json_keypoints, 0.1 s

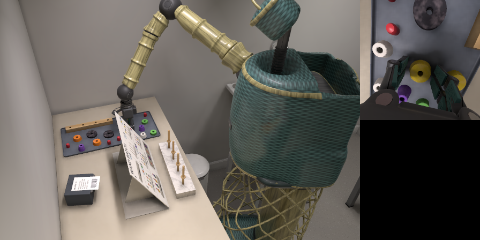R 691 -344 904, 0 0 -100, 26 -97 0, 64. Base. Camera 453 1080 2058, -3 -79 -61, -100 3 1
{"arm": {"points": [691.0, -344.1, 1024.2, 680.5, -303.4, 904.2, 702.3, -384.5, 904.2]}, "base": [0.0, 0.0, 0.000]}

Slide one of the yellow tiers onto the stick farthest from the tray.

{"arm": {"points": [690.3, -344.3, 1023.7, 683.5, -316.8, 903.7, 698.2, -371.4, 903.7]}}
